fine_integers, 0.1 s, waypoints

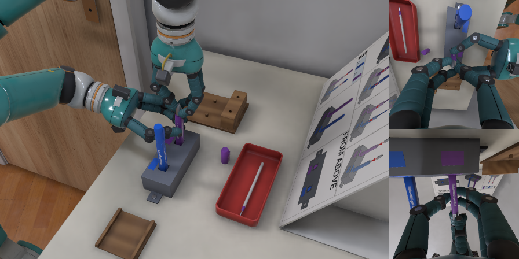R 496 313 81, 96 12 -25, -12 99 0, 8, tips 0 -13 145, 12 11 146, -12 11 146. L 500 321 131, -2 -4 -100, -100 -8 2, 0, tips 0 8 145, 12 -12 147, -12 -1 144. Camera 756 -166 638, -29 63 -72, 92 39 -3
49588,31332,8126,-1111,18161,869,763,0,-1326,14489,1152,1148,14622,-1151,1144,14598,50021,32057,13150,22802,-20999,207,0,0,812,14505,1151,-1175,14706,-1152,-136,14383

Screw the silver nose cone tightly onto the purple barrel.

49893,31435,8117,-1068,18159,891,0,0,316,13767,1152,188,14236,-1151,24,14177,50300,32210,13150,18982,-24530,284,0,0,-184,14006,1151,31,14201,-1152,164,14283
